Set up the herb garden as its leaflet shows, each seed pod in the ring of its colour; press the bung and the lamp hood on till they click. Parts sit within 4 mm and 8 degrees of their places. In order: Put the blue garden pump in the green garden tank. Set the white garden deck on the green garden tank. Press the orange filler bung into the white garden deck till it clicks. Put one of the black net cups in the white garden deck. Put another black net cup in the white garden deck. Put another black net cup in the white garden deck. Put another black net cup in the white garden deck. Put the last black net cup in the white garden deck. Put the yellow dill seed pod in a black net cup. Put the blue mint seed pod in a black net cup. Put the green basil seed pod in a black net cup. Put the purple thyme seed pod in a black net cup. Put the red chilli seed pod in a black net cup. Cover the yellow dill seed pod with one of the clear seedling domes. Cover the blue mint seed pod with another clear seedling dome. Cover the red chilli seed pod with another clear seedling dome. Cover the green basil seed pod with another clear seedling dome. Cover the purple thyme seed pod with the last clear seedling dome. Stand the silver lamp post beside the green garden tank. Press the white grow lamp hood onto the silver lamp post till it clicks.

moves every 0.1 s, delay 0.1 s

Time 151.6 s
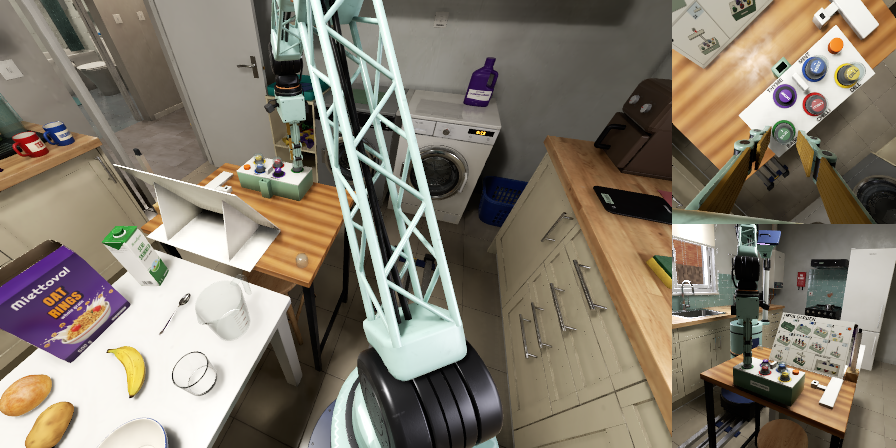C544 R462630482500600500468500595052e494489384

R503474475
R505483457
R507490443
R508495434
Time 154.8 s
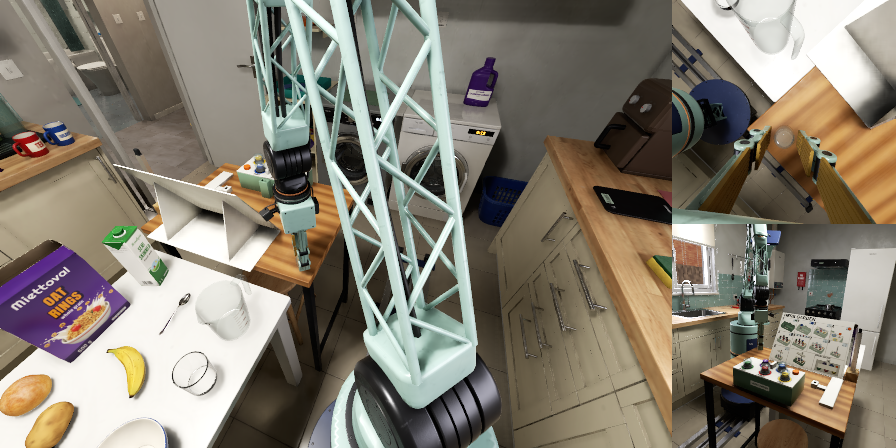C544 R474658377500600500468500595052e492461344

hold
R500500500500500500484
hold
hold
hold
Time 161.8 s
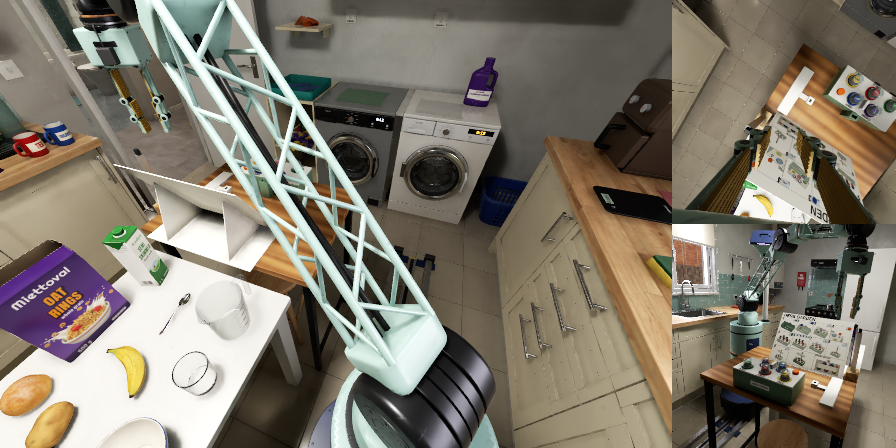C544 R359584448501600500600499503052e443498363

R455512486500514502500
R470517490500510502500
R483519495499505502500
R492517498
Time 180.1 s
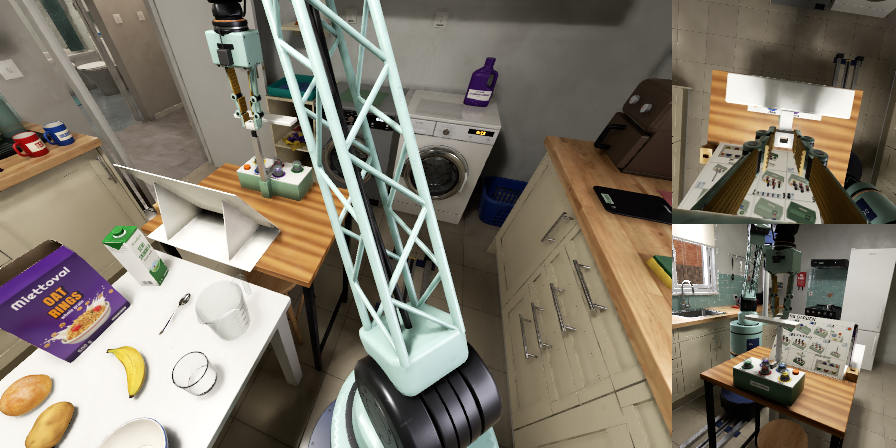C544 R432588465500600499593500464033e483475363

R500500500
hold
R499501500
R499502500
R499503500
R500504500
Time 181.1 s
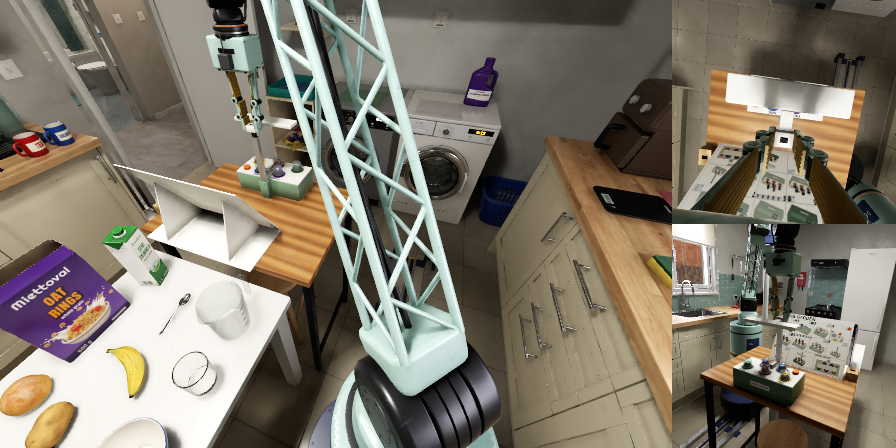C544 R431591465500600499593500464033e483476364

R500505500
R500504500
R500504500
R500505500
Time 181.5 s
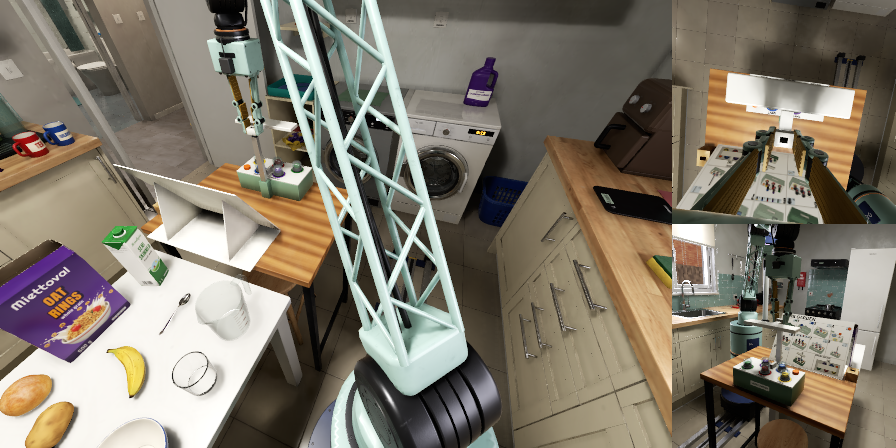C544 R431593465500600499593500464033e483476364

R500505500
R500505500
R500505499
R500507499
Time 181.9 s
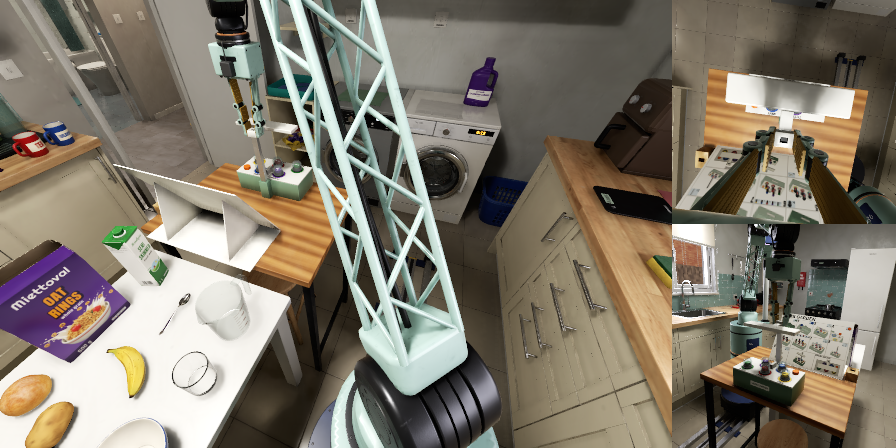C544 R431595465500600500593500464033e483476364

R500509500
R500511500
R500514500
R500515500
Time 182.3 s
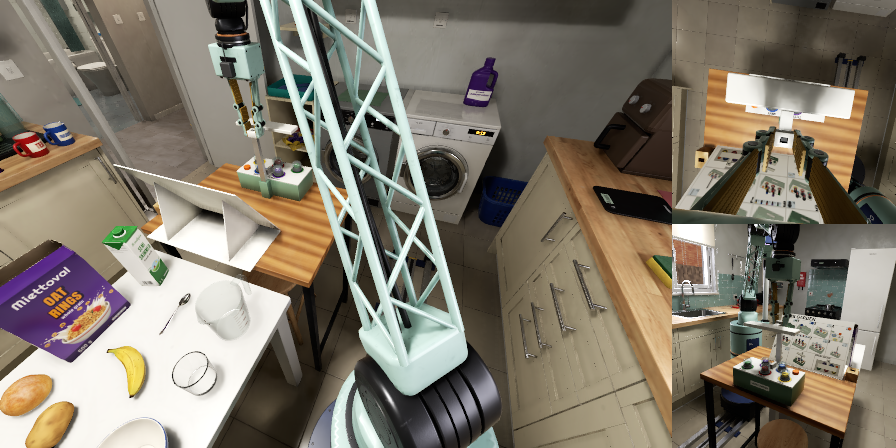C544 R431595465500600500593500464033e482476365

R500515500
hold
R500513500
R499510500
R499508500
R500506500
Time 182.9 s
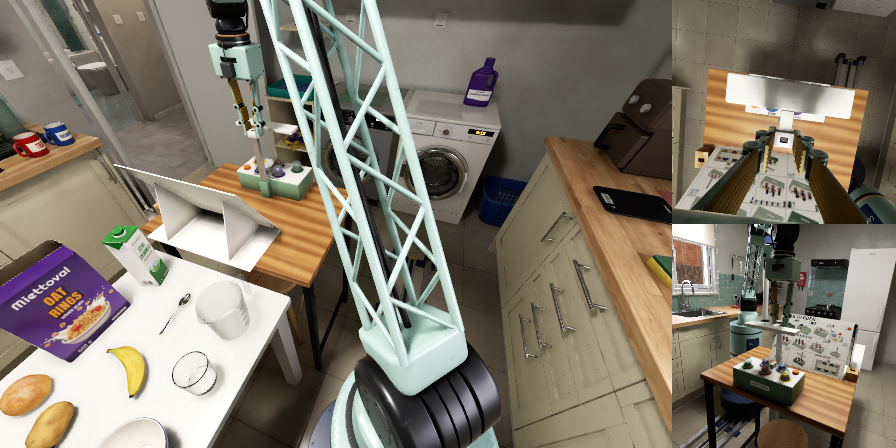C544 R431595465500600500593500464033e482476365

R500504500
R500502500
hold
hold
R500500500
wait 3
R500500500500500500522
hold
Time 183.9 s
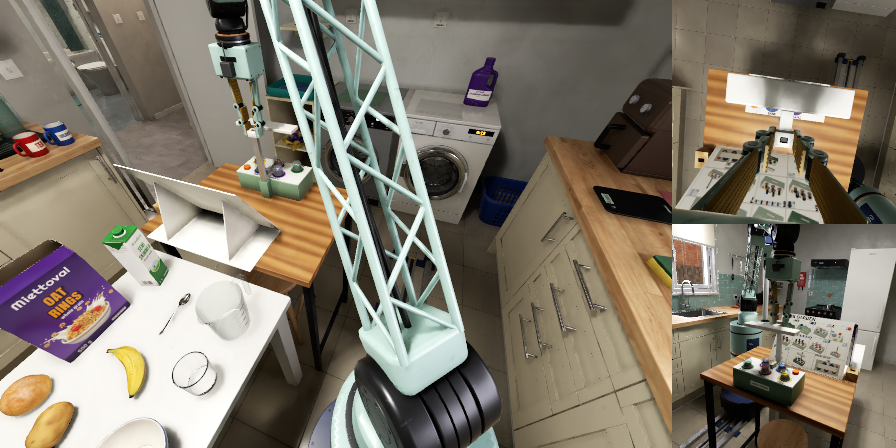C544 R432595465500600500593500464033e483476364

hold
hold
hold
hold
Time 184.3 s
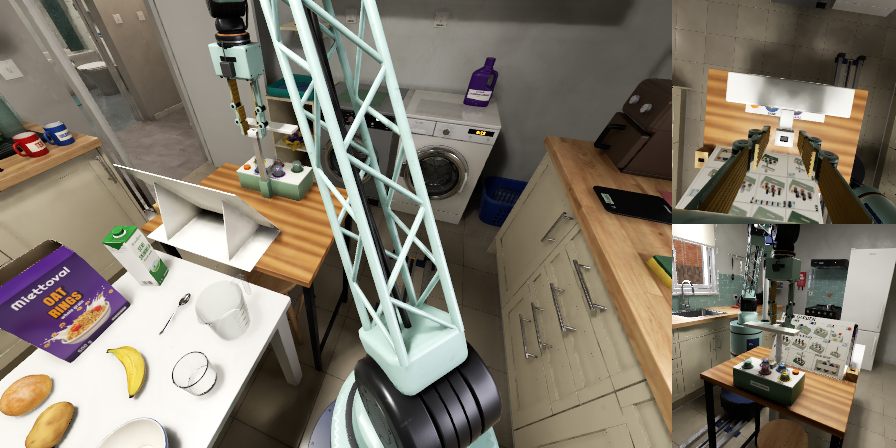C544 R432595465500600500593500464055e483476364

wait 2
R500492500
R500481499
R500467499
R500457500
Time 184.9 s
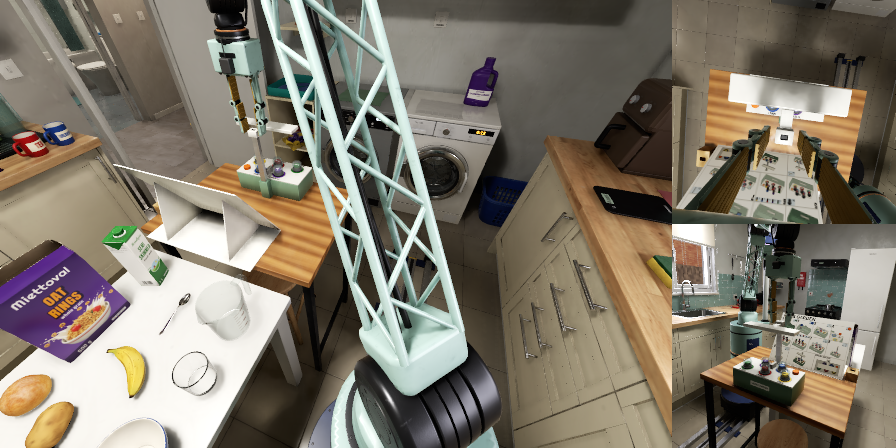C544 R432592465500600500593500464055e483475363

R500458500
R500465500
R500477501
R500486500
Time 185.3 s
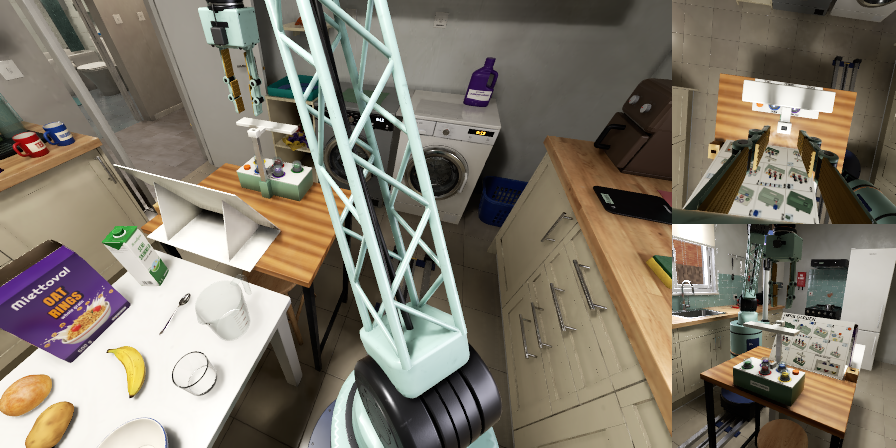C544 R432575465500600500593501464055e485473360

R500494500
hold
hold
hold
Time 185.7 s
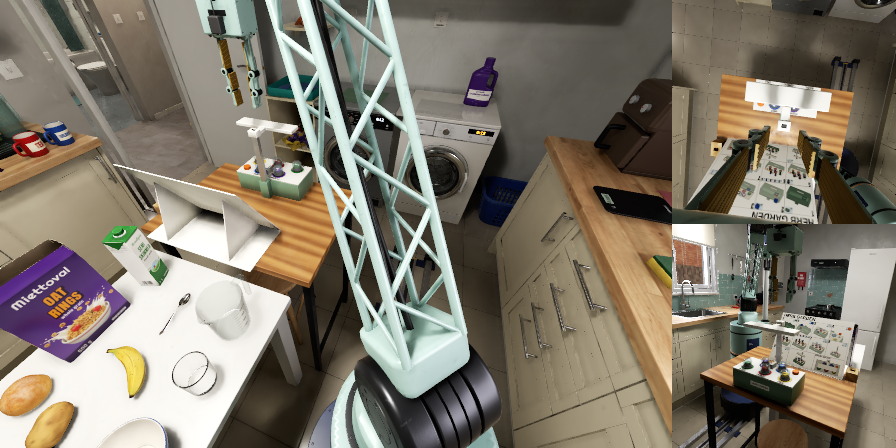C544 R432571465500600500593500464055e485473360

hold
hold
hold
hold
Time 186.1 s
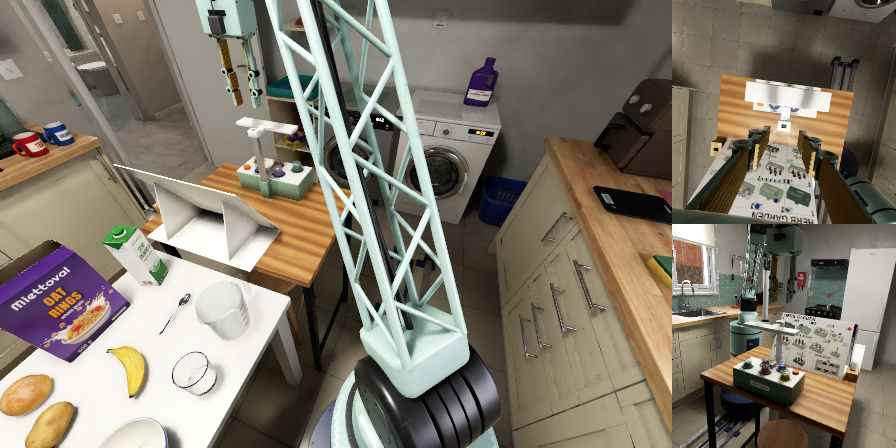C544 R432571465500600500593500464055e485473360

hold
hold
hold
hold
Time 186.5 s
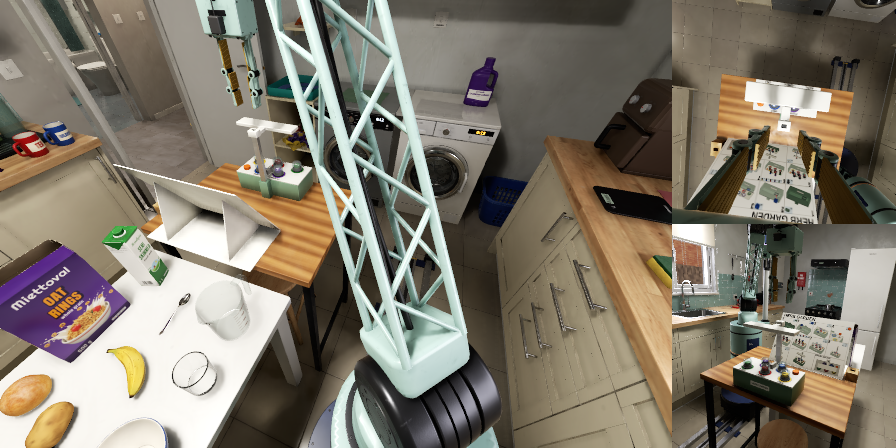C544 R432571465500600500593500464055e485473360

done
